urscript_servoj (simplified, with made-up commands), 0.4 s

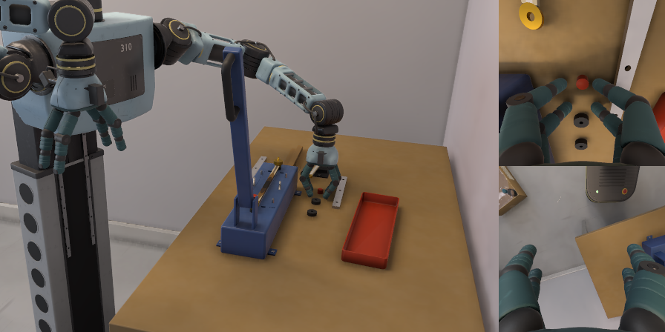R joints -3 120 23 132 -55 84 137, 329 -261 305, 0 0 -100, 0 100 0, 112, tips 19 -66 131, 19 66 131, -19 66 131, -19 -66 131. L joints 43 72 -62 91 -101 71 35, 448 415 16, 3 -6 -100, 94 33 0, 31, tips 19 21 131, 19 -27 131, -19 -21 132, -19 21 131. Torso joints 710. Base. Camera 1034 -813 640, -51 77 -38, 82 57 3
right: servoj([-0.0476, 2.0887, 0.4095, 2.3049, -0.9603, 1.4624, 2.3927])
right: rq_move(0)
right: set_thumb([0.019, -0.066, 0.131])
right: set_index([0.019, 0.066, 0.131])
right: set_middle([-0.019, 0.066, 0.131])
right: set_ring([-0.019, -0.066, 0.131])
left: servoj([0.7581, 1.2541, -1.0757, 1.5812, -1.7557, 1.2433, 0.6190])
left: rq_move(183)
left: set_thumb([0.019, 0.021, 0.131])
left: set_index([0.019, -0.027, 0.131])
left: set_middle([-0.019, -0.021, 0.132])
left: set_ring([-0.019, 0.021, 0.131])
set_torso([0.710])
set_base([0.000, 0.000, 0.0000])

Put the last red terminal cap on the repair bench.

right: servoj([-0.0465, 2.0879, 0.4089, 2.3056, -0.9607, 1.4628, 2.3930])
left: servoj([0.7921, 1.2972, -1.0472, 1.6378, -1.7278, 1.3057, 0.6328])
left: rq_move(194)
left: set_index([0.019, -0.021, 0.131])
left: set_middle([-0.019, -0.021, 0.131])
set_base([0.000, 0.000, -0.0001])
